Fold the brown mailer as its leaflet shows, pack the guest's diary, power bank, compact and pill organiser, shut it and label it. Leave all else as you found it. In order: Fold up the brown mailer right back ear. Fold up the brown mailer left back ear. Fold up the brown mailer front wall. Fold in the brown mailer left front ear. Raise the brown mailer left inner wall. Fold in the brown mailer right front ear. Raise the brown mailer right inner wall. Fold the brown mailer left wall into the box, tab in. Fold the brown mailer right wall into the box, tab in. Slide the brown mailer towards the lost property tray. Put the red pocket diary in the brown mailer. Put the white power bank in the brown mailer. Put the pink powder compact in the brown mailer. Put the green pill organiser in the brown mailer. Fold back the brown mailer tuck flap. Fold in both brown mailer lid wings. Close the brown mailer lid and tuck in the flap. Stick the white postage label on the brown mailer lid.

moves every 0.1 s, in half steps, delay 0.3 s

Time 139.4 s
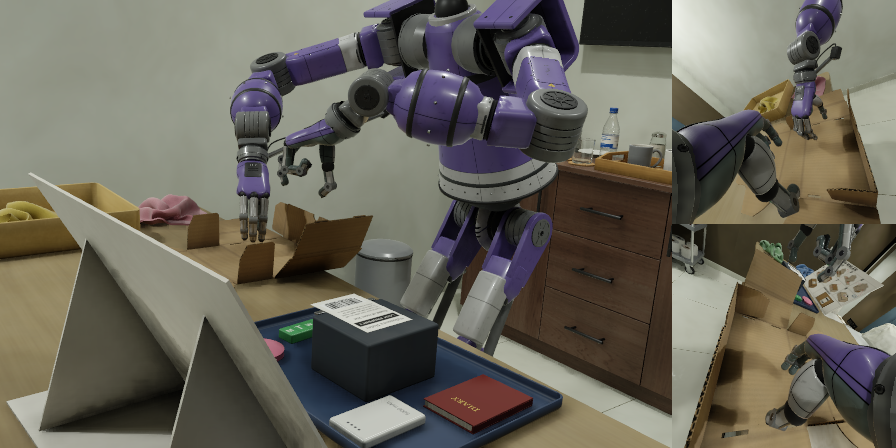C514 R466596596500600500510500401065t515507624i521586625m504587626r488588622e464525691 L489568561488599507589514458043t515493619i515413620m507457574r490460566e588533530

R538494599495512498500 L493512528498468490500
R539502603496512500500 L493512528498468490500e464512512
R538502601496510500500 L494510525497470493500
R538504601497510499500 L495510522497474493500
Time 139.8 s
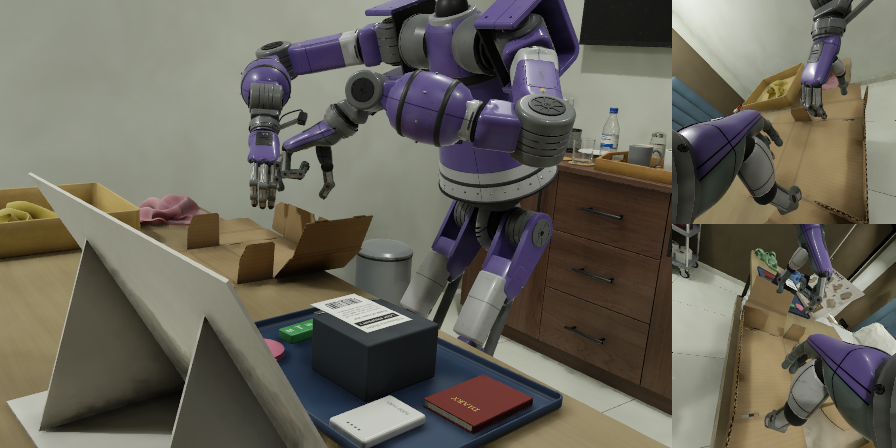C514 R471584609500600497505497400070t515504624i521589625m504589625r488589622e466519707 L488571566493600503597507479044t515494620i515413621m507457574r490460566e584536531

R538504595496510497500 L497508517497480495500
R531502580496508497500 L497504508
R523502564497506499500 L499502503499496498500
R513502533
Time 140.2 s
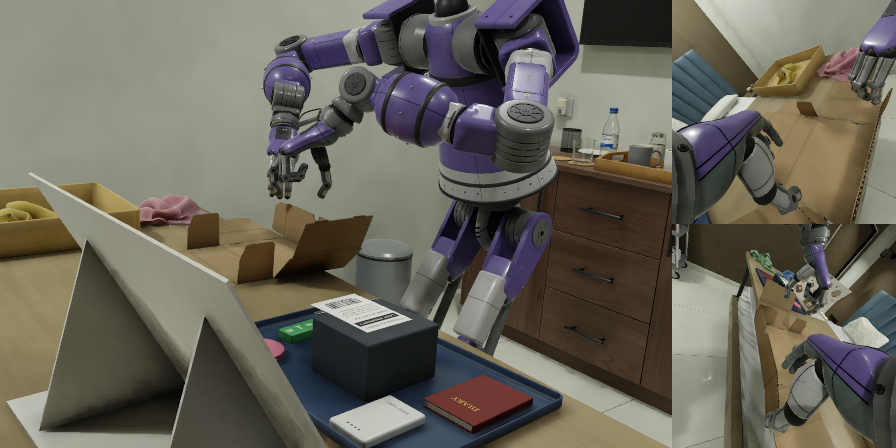C514 R479584631499600494497494400070t515504624i521589625m504589625r488590622e477514729 L487573572499600501600501500044t515494620i515413621m507457574r490460566e577539534

R506502513500502500500 L500502500500500500500
hold
hold
L500500500
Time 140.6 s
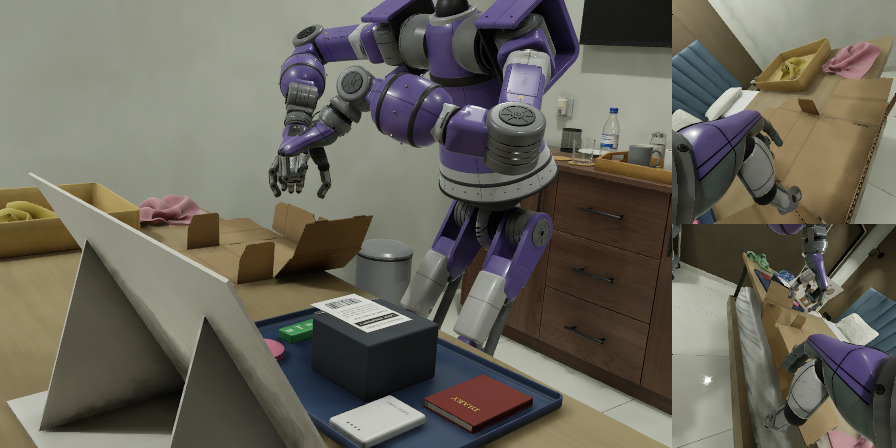C514 R484584644499600491492491401070t515504624i521589625m504589625r488590622e487508740 L487573573500600500600500505044t515494620i515413621m507457574r490460566e575539535

hold
L500500500
hold
L501498502
hold
L500500500
hold
